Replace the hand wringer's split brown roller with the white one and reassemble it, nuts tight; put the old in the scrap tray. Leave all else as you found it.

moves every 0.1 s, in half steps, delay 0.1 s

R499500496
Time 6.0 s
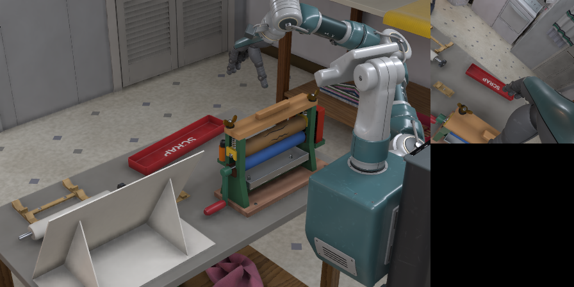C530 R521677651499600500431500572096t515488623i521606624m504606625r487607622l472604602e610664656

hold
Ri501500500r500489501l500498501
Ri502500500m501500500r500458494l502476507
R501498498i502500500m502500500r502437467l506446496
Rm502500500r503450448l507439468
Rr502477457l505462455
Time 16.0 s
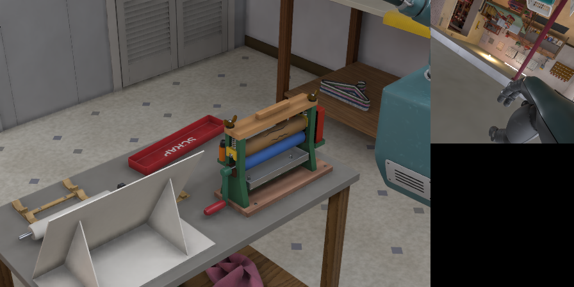C530 R528583649446417511420547463044t515518624i523576625m506577625r490540566l479539559e649642650

R529622639369528490500e527540493
R537650614373528487500e525538492
R543668590376530484500e525534492
R552676565380530483500e529524491
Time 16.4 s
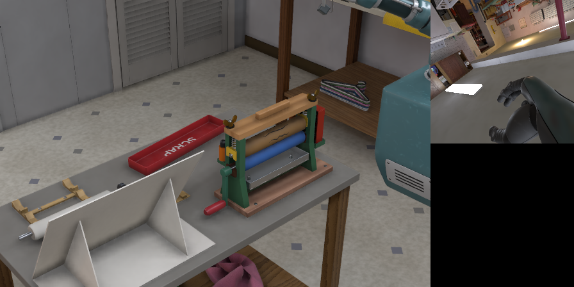C530 R534609681452465580413509452044t515518624i523576625m506577625r490540566l479539559e654649649

R556680543386532483500e522528490
R561674528391532484500e522528490
R560664516396532487500e514530490
R560650508402534490500e512532491
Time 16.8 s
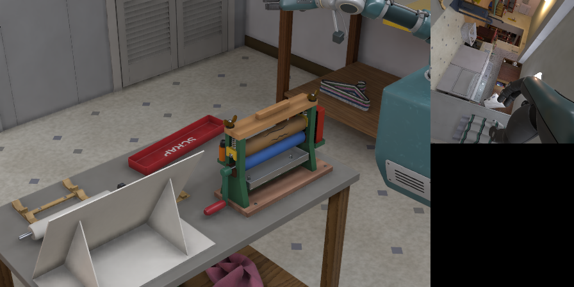C530 R546648692471541587404487474044t515518624i523576625m506577625r490540566l479539559e659655647

R557636498409532490500e510536489
R553618489418530492500e510532489
R547598482428528493500e508528490
R542580479436526493500e508522492
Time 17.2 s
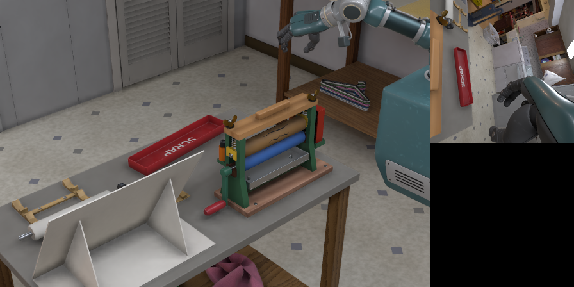C530 R559678691491587548401486506044t515518624i523576625m506577625r490540566l479539559e662662645

R538564478447520495500e506520492
R530548480456516497500e506518492
R524534481466514496500e505514495
R514522484476510496500e501508498
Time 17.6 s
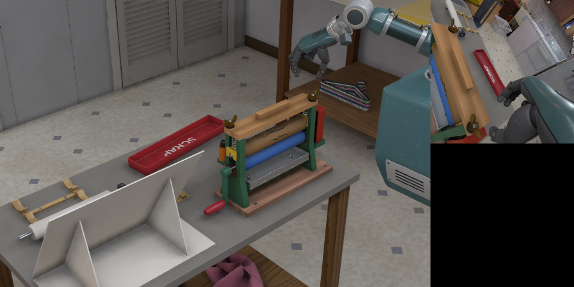C530 R567693686498599511403495525044t515518624i523576625m506577625r490540566l479539559e663666643

R508512490487504497500e500506498
R502504493
R501500496500500500500
hold
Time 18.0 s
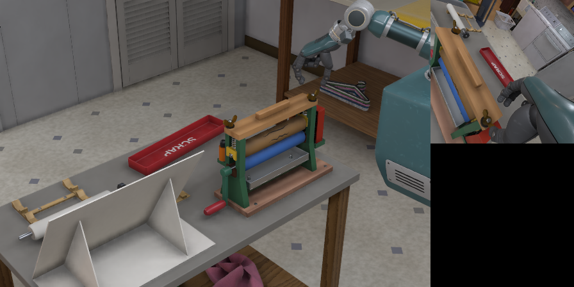C530 R569696683500600499404500529044t515518624i523576625m506577625r490540566l479539559e664667643

hold
R497508495502500500500
R494520493
R495536495502502500500
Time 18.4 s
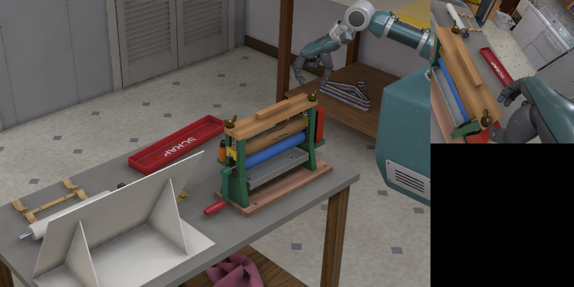C530 R569697683500600500404500529044t515518624i523576625m506577625r490540566l479539559e664667643

R498544500
R499534511502500500500
R497516519
R487500524
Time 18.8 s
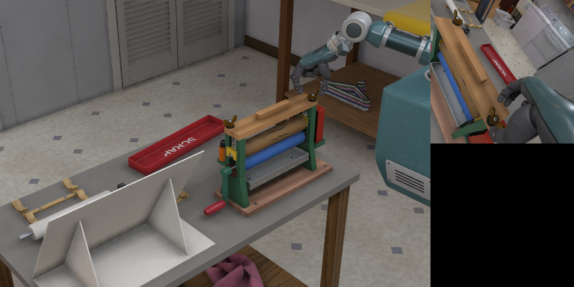C530 R569704684501600501405500530044t515518624i523576625m506577625r490540566l479539559e664670642

R481498523
R474496521
R474498519
R476498510
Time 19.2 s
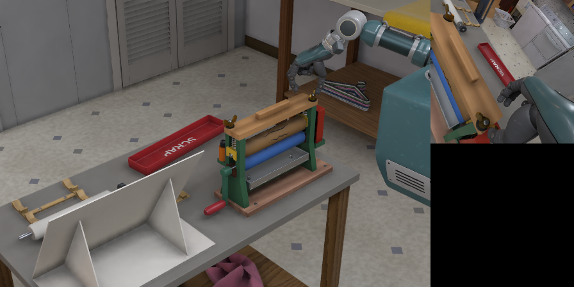C530 R565705690501600501405500530047t516514624i523576625m506577625r490540566l479539559e656671644

R479498499t499504500
R483498492t499505500
R487498489t500505500
Rt501505499
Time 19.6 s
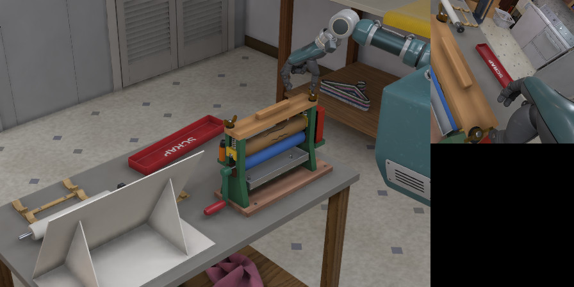C530 R561705691501600501405500530046t514515625i523576625m506577625r490540566l479539559e654672644

hold
Rt502504499
Rt502503500
hold
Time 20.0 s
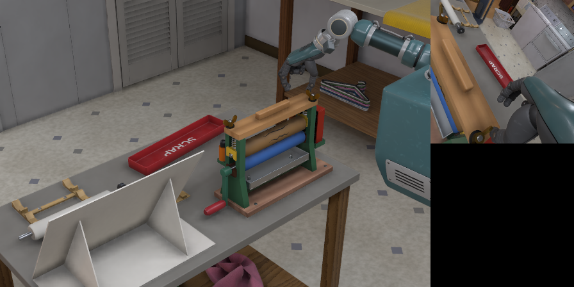C530 R561705690501600501404500530044t513518624i523576625m506577625r490540566l479539559e653672644

Rt503502500
R493498489t503502500
R482500480
R479500464
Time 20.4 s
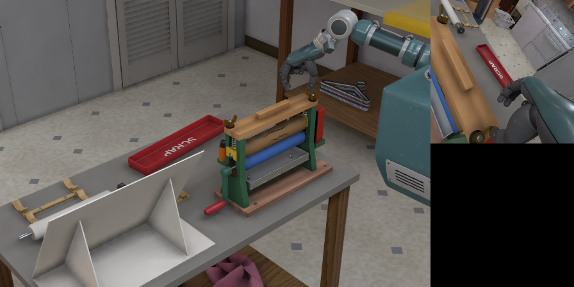C530 R560705690501600501405500530043t514518624i523576625m506577625r490540566l479539559e653672644

R486498452t503502501
R508498449t503501501
R534498454
R552498477t503497500
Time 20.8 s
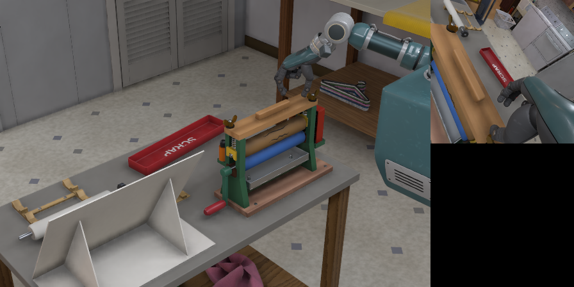C530 R558705681501600502404500529039t516522625i523576625m506577625r490540566l479539559e657673643

R559500504t501495500
R545500532t499494500
R522498552t498494500
R491498556t497495500
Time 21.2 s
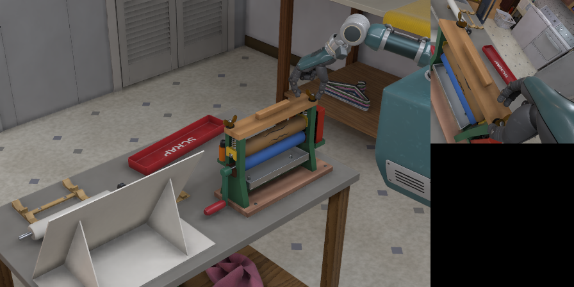C530 R568705682501600501405500530041t519520624i523576625m506577625r490540566l479539559e664671641

R464498544t496497500
R449498517500500500500t495499500
R443496488t495503500
R457496461t497505500
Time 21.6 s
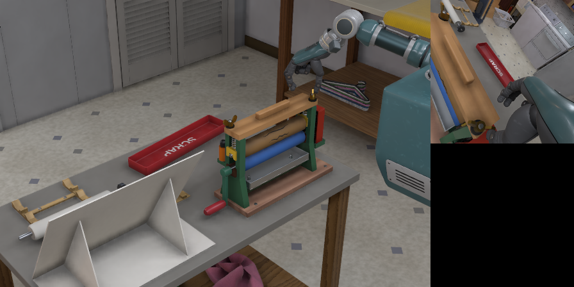C530 R563705691501600500405501530050t516512625i523576625m506577625r490540566l479539559e655672644

R477496442t500506500
R507498438t503506500e533496494
R535500450t505505500
R554500476t505502500
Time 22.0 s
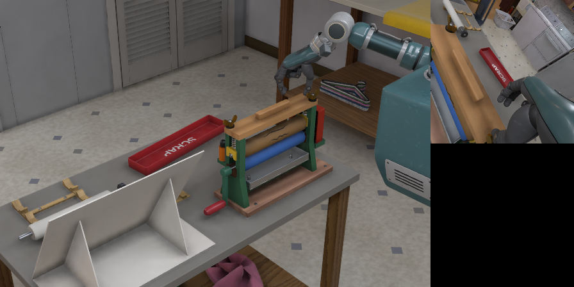C530 R558704682501600501405500530043t510518624i523576625m506577625r490540566l479539559e654673644

R559500506t505498500
R543500532
R520498553t501495500
R489498552t498495500
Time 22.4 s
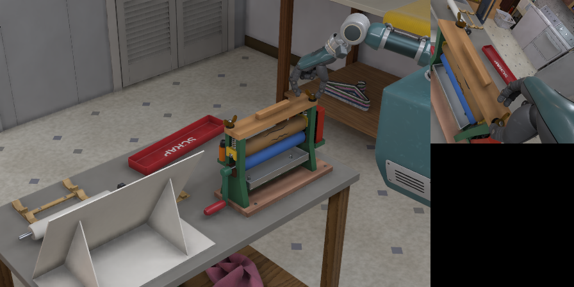C530 R568704682500600501405500530040t518521624i523576625m506577625r490540566l479539559e664670642

R463498542
R446498516t495499500
R443496486
R457496459t497504500
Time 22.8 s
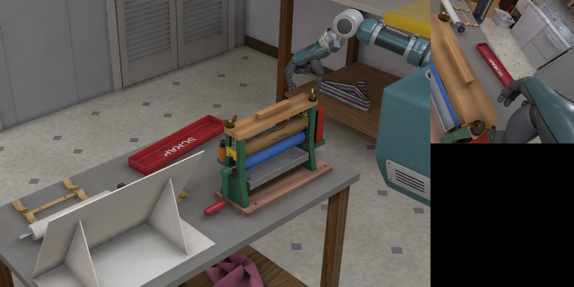C530 R561705691501600500405501530049t515513624i523576625m506577625r490540566l479539559e652672644

R480498439t500505500
R511498439t502505500
R539498451t505504500
R555498480t505501501
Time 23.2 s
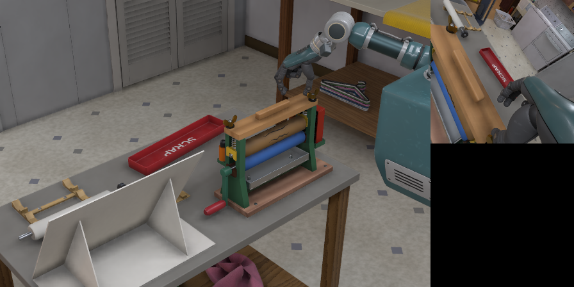C530 R558704682501600501404500530043t511518624i523576625m506577625r490540566l479539559e654673644

R558500508t505498501
R542500537t502496501
R516500554
R485498553t498496500
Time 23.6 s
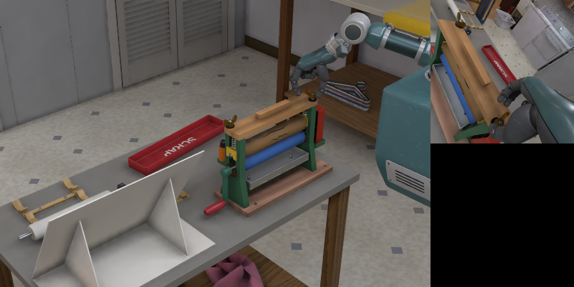C530 R568704682501600501405500530041t518521625i523576625m506577625r490540566l479539559e664670642

R458498539t496497500
R445496512t496499500
R444496481t496502499
R460496456t498504499
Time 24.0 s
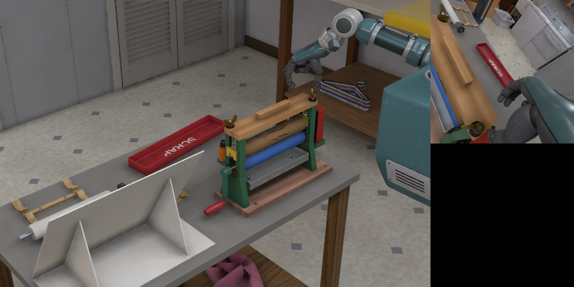C530 R562704691501600500405501530048t516513625i523576625m506577625r490540566l479539559e654672644

R485498440t500505499e514500497
R516498440t503505500
R542500452
R553498482t505500501
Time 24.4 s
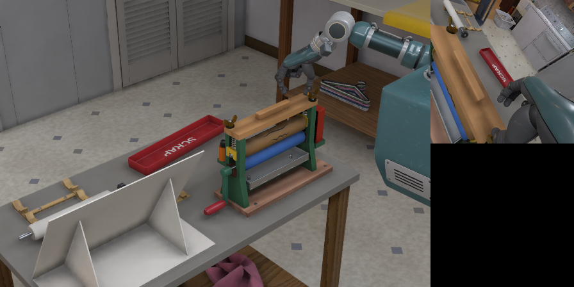C530 R558704682501600501404500530043t511519624i523576625m506577625r490540566l479539559e655672644

R553500513
R536500536t502496501
R513498544
R495498536t498496500
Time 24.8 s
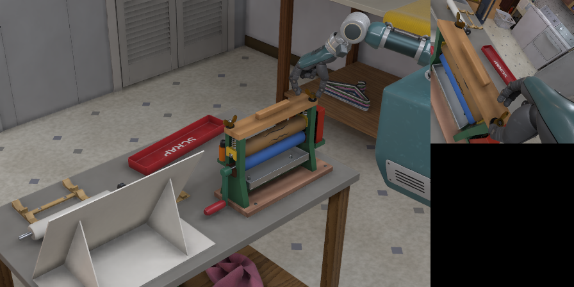C530 R568704683500600501405500530041t518520624i523576625m506577625r490540566l479539559e663670642

R484498525t496497500
R489500507
R505500486t496501499
R519502470
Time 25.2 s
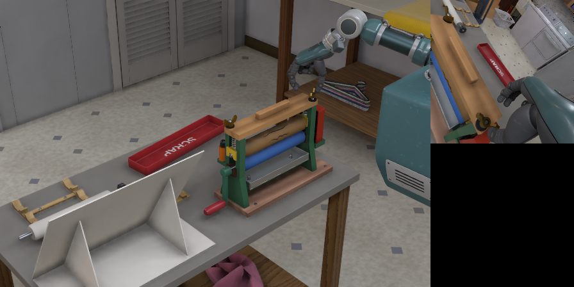C530 R566704689501600500405500530046t516516625i523576625m506577625r490540566l479539559e659671643

R524500465t500501500
R518500473
R506500484
hold
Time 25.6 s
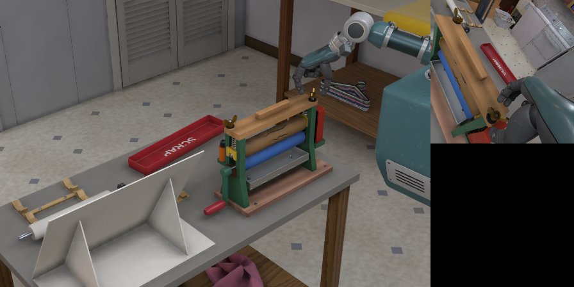C530 R570704684500600501405500530045t515517624i523576625m506577625r490540566l479539559e665670641

hold
hold
R501498498t500503500i500498500m500498500
R501500498t500505500i500496500m500496500
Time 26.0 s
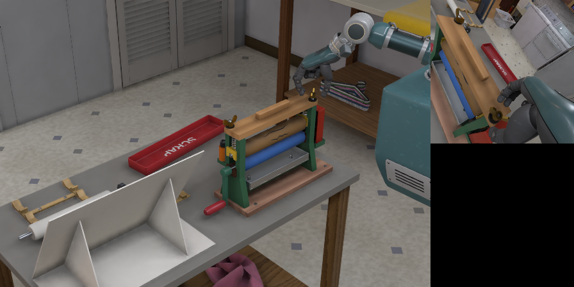C530 R570705683501600501405500530043t515518625i523576625m506576625r490540566l479539559e665670641

Rt500505500i500496500m500496500
Rt500505500i500496500m500496500
Rt500504500i500496500m500496500
Rt500504500i500496500m500496500
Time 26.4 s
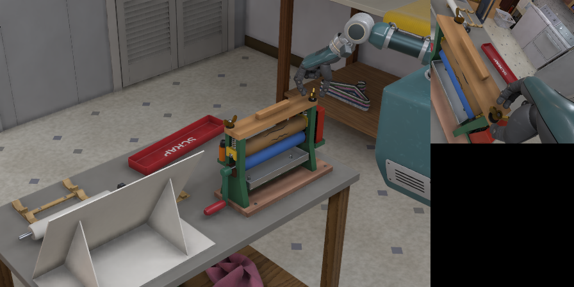C530 R570705683501600501405500530032t515524625i523571625m506571625r490540566l479539559e665670641

Rt500504500i500496500m500496500
Rt500505500i500496500m500496500
Rt500505500i500496500m500496500
Rt500505500i500496500m500496500
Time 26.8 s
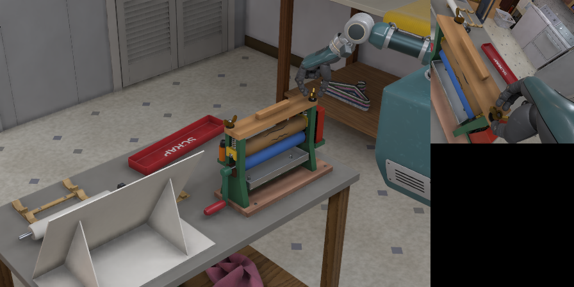C530 R570705683501600501405500530023t515528625i523566625m506567625r490540566l479539559e665670641

Rt500505500i500496500m500496500
Rt500505500i500496500m500496500
Rt500505500i500496500m500496500
Rt500500499i500496500m500496500
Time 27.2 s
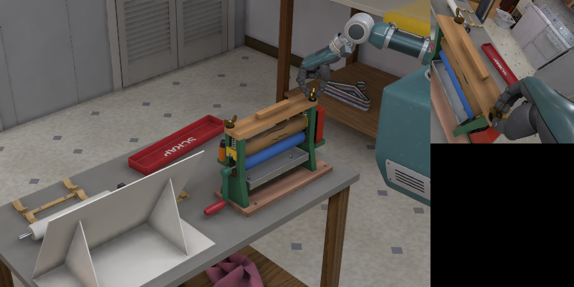C530 R570705683501600501405500530013t515533625i523561625m506562625r490540566l479539559e665670641

Ri500496500m500496500
Ri500495500m500496500
Ri500501500m500498500
R501498496502494500500t500506499i500500499m500500499r500500499
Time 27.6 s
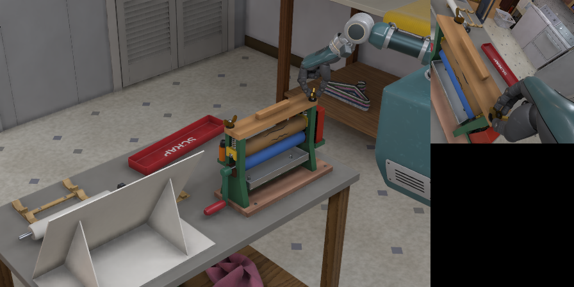C530 R570705683500600501405500530011t515531624i524557626m506557625r490540566l479539559e665670641

R501496496502482500500t501510498i499498499m500498499r500500497l500500498
R501492496500476500500t500508498m500498499l501500497
R500486498500478500500t500504499r500500497
R499480496500486500500r500500497l501501497
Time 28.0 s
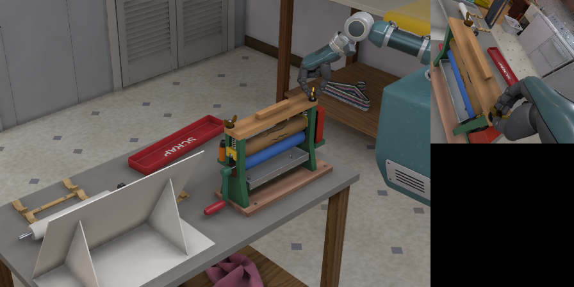C530 R570704683501600501402500518009t516534624i523559626m506559625r490540564l479539557e665670641

R499474496500492500500t500504499r500500497
R501470496500496500500t500505499i500497499r500500497l500500498
R503470495r500501498l500501498
R512478489500504500500t500506499i500496499m500496499r500501498
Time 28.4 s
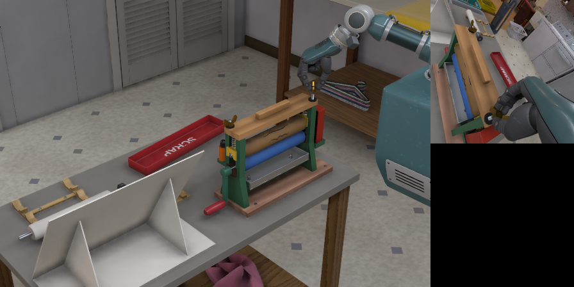C530 R570699683500600501401500513009t515534624i523558625m506558625r490540560l479540554e663669642

R525488477500508500500t500507498m500496498
R540512463500514500500r500501498l500500499
R548540453500518500500
R549568450500522500500t501507498r500501499l500500499
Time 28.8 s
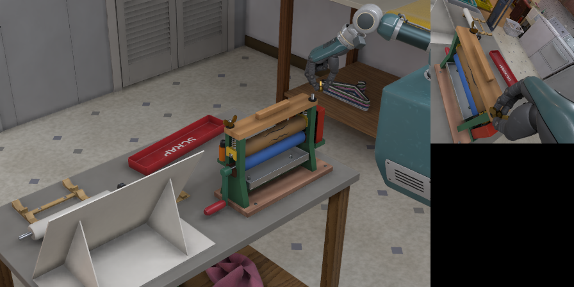C530 R577701677500600501402500522009t515534624i524557625m506558625r490541558l478541553e674665639

R543588458500524500500t501508498i499496499r500501499l500501499
R537600468500524500500
R531606478498524500500r499501499e530490482
R528606487500524500500i499496498m500496498l500500499
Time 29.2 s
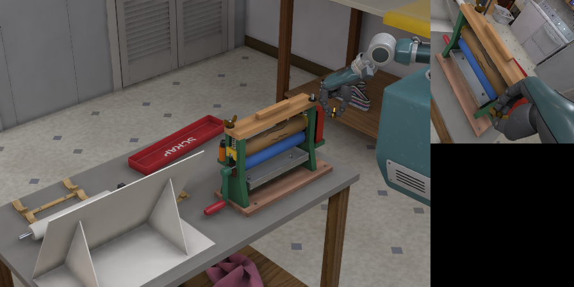C530 R585717671501600501407500536009t515534624i524557626m506558625r490542557l478542552e683663634

R526608496500524500500
R521610501500524500500
R518610506500526500500
R515608509500524500500
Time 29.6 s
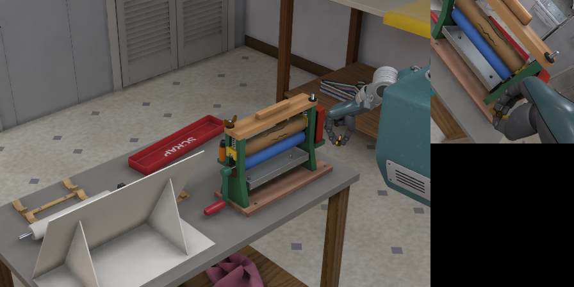C530 R590739671501600501414500551008t515534624i524557625m506558625r489543557l478542551e685666632

R513604511500524500500
R511594512502520500500
R508578506502516500500
R503558503502510500500
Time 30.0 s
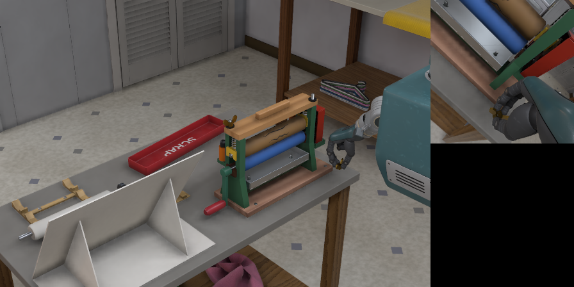C530 R592760673501600501423500563008t515534624i524557625m506558625r489543557l478542551e681678628

R500540500
R500524498
hold
hold
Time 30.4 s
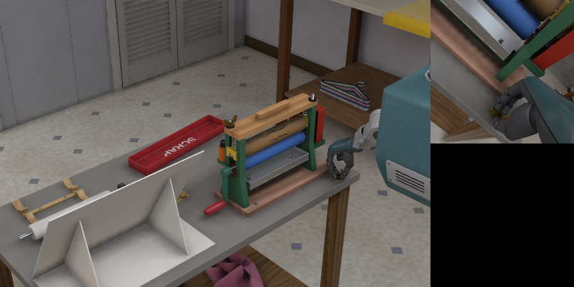C530 R593768674501600501425500566008t515534624i524557625m506558625r489543557l478542551e679684626

hold
hold
Rt501504499i500498500m500498500
R500498498t499500500i500501500m500499500
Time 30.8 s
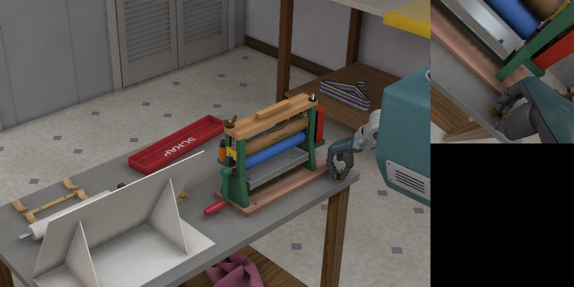C530 R593768674501600501425500566008t515534624i524557625m506558625r489543557l478542551e679685626

Rt500499500m500501500
R500496498t500498500i500502500m500502500
R499488496t500498500i500502500m500503500
R499474496t500497500i500503500m500503500
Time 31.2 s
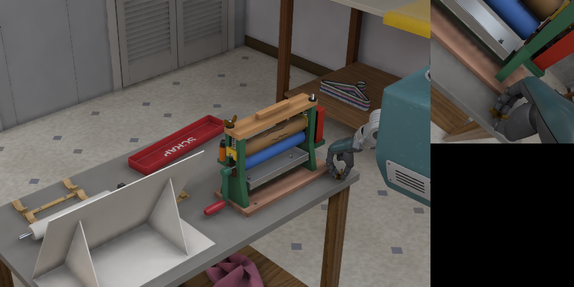C530 R593767674501600501425500566013t515531625i524559625m506560625r489543557l478542551e679684626

R498452490t500493500i500509500m500508500r500500502l501499503
R494432485500496500500i500509500m500508500r501497504l500499503
R481420466500492502500r500498506l501498506
R469416450500490500500i500503500r500500504l500499504
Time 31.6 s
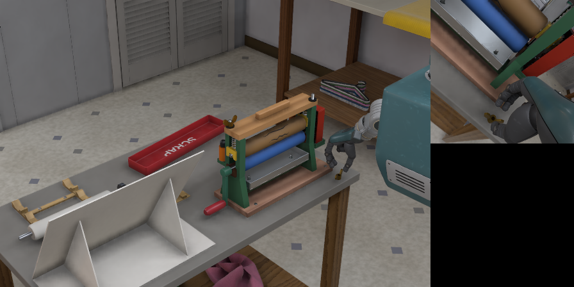C530 R591755671500600501423499564028t515525625i524568625m506568625r490540561l478540555e682678628

R457418435500488500500r500500504l500500503
R450420432500488500500l500500502
R444424434500488500500r500500502
R439426437500488500500r500500502
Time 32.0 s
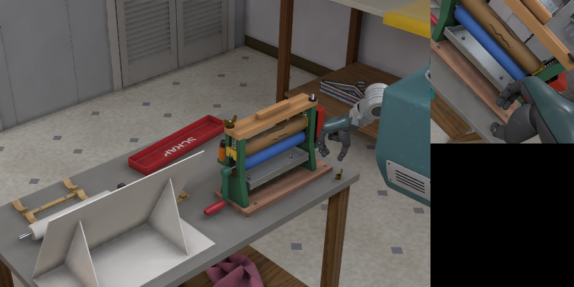C530 R583741660500600502419499559030t515524625i524569625m506569625r490540564l478540558e682676629

R433428441500488500500l501500501
R428428444500488500500
R423430449500488500500
R420432454500488500500
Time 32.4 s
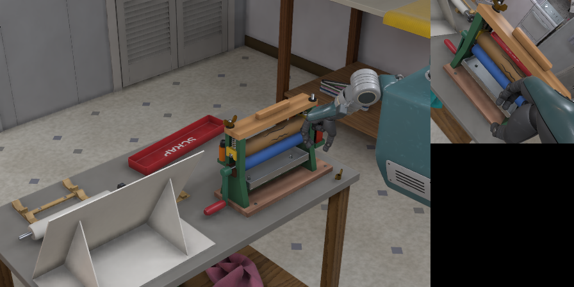C530 R567725648500600502414499551030t515524625i524569625m506569625r490540566l479539559e670682633

R416434461500490500500
R413434464500490500500e400512528
R409436474500488500500e393506525
R406438480500488500500e392500521
